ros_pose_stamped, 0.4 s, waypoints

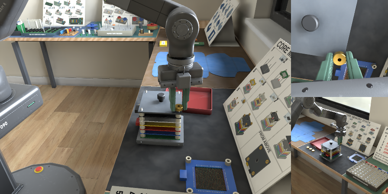R 712 46 882, 0 0 -100, 91 40 0, 23. Base. Camera 789 -516 1241, -26 83 -50, 96 27 -4
pose: {position: {x: 0.7122, y: 0.0459, z: 0.8823}, orientation: {x: -0.546, y: -0.838, z: 0.002, w: 0.000}}
gripper: {position: 0.0235}
base: {forward: 0.0000, left: 0.0000, turn_left: 0.000}

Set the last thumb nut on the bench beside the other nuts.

pose: {position: {x: 0.7135, y: 0.0458, z: 0.8818}, orientation: {x: -0.093, y: -0.996, z: -0.002, w: 0.002}}
gripper: {position: 0.0143}
base: {forward: -0.0009, left: 0.0000, turn_left: 0.000}
